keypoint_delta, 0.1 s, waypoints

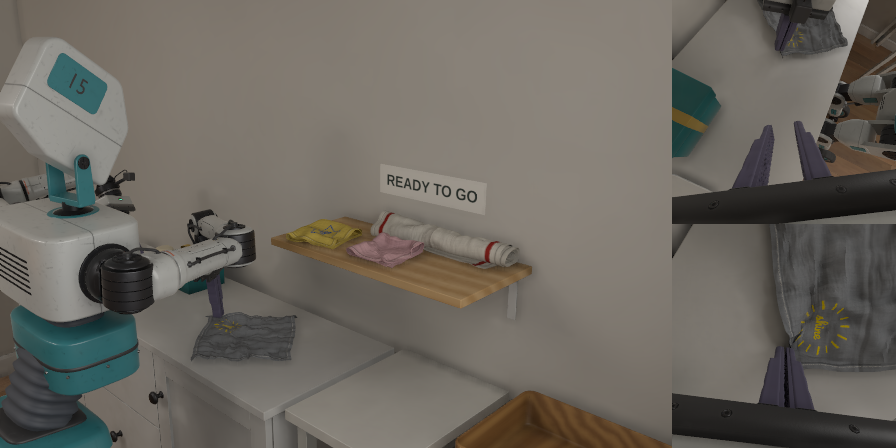R -327 770 1755, 8 100 6, -24 7 -97, 2. L -570 632 1861, 41 85 -33, -21 -26 -94, 30. Base. Camera 839, 0 29 96, 100 1 0

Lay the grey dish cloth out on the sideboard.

R496505512497500503495500494 L501501500499499499499499499 B500500500
